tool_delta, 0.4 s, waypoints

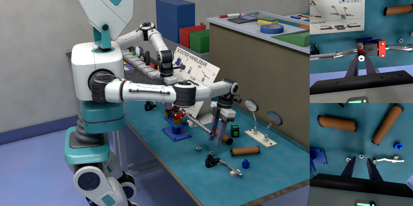R 229 856 1448, -23 97 -10, 42 0 -91, 43. L 28 785 1688, 0 100 0, 46 0 -89, 23. Base. Camera 930, -2 41 91, 100 5 0

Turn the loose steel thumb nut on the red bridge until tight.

R500500500 L496501500499499606477 B500500500
